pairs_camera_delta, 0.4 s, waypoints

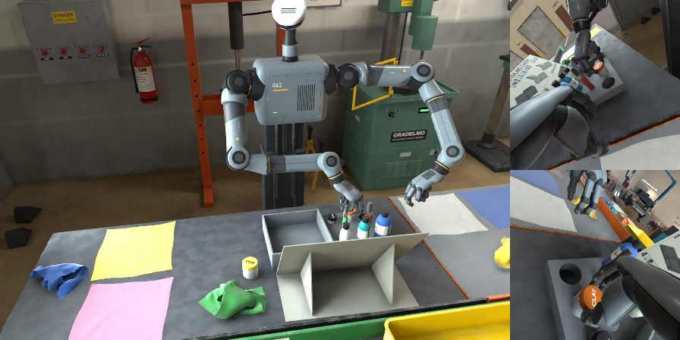R 376 161 1457, 3 86 51, 73 32 -60, 37, tips 17 16 124, 26 71 125, 6 69 124, -14 43 56. L 627 117 1432, 4 87 49, 95 -18 24, 44, tips 17 -16 124, 26 -77 125, 6 -77 124, -13 -41 66. Base. Camera 1782, -4 -87 -50

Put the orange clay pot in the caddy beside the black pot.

R: position x=+0 y=+7 z=+4 rotation rx=-0.7 ry=-0.1 rz=+0.4 grip=-14 thumb thumb_x=+3 thumb_y=+28 thumb_z=-7 index index_x=-1 index_y=-15 index_z=-3 middle middle_x=+0 middle_y=-12 middle_z=-4 ring ring_x=+0 ring_y=+0 ring_z=+0 | L: position x=+0 y=+0 z=+0 rotation rx=-0.2 ry=-0.3 rz=-0.1 grip=-1 thumb thumb_x=+0 thumb_y=+0 thumb_z=+0 index index_x=+0 index_y=+1 index_z=+0 middle middle_x=+0 middle_y=+0 middle_z=+0 ring ring_x=+0 ring_y=+0 ring_z=+0 | base forward=+0 left=+0 turn_left=+0.0
